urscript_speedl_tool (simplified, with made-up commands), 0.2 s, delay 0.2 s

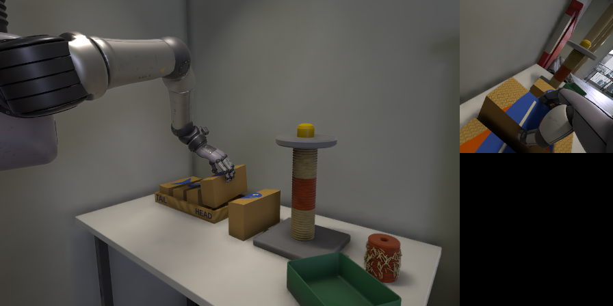R -23 227 881, 27 94 23, 76 -6 -65, 49, tips 13 9 105, 18 71 105, 3 71 105, -10 71 103. Base. Camera 1090, 0 17 98, 100 1 0

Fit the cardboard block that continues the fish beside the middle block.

speedl(in_tool([-0.017, -0.002, 0.021, 0.01, -0.12, -0.01]), a=5)
rq_move(145)
set_thumb([0.005, 0.017, -0.004])
set_index([-0.005, -0.011, -0.001])
set_middle([0.000, 0.000, 0.000])
set_ring([0.000, 0.000, 0.000])
set_base([0.000, 0.000, 0.00])
